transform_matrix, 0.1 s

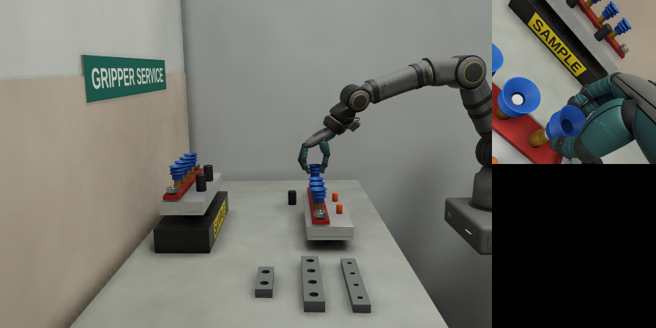R 591 120 142, 0 0 -100, 100 0 0, 23, tips 13 21 105, 21 56 105, 5 56 105. Base. Camera 657 1385 413, 9 -98 -20, -100 -9 -3
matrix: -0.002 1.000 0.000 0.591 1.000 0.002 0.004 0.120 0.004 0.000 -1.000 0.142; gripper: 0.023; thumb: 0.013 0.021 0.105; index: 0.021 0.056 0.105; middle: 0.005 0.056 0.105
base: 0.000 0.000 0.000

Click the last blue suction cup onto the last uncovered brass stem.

matrix: -0.002 1.000 -0.001 0.591 1.000 0.002 0.004 0.120 0.004 -0.001 -1.000 0.136; gripper: 0.009; thumb: 0.014 0.040 0.099; index: 0.019 0.048 0.103; middle: 0.005 0.046 0.101
